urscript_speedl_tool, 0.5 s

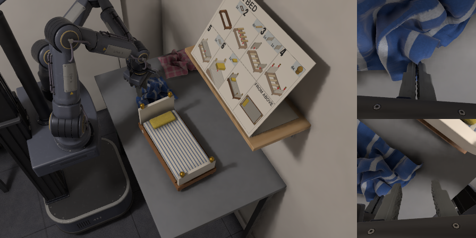R -149 1107 968, -1 100 0, -38 0 -93, 41. L -190 1226 1100, 0 100 0, -72 0 -70, 2. Base. Camera 2019, 1 81 59, 100 -1 0

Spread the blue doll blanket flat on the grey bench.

speedl(in_tool([-0.007, -0.015, 0.086, 0.00, 0.01, 0.65]), a=5) # right
rq_move(174) # right
speedl(in_tool([-0.042, -0.011, -0.011, 0.00, 0.00, 0.17]), a=5) # left
rq_move(244) # left
set_base([0.000, 0.000, 0.000])
